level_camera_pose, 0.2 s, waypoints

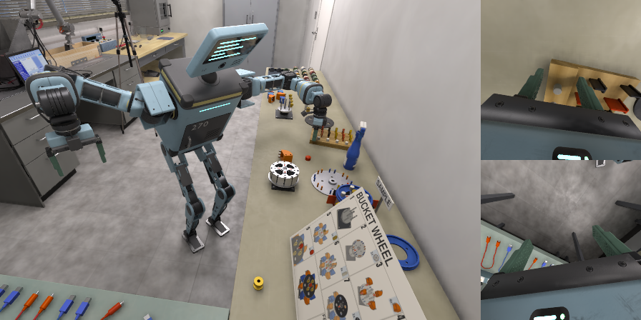R -482 468 630, 0 100 0, 77 0 64, 110. L 447 666 1231, 1 100 0, 32 0 95, 62. Base. Camera 708, 2 57 82, 100 -3 0
R379617407500600500577500564110 L612667558501600500532500595062 B500500500

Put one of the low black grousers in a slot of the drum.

L612670558501600500532500595062
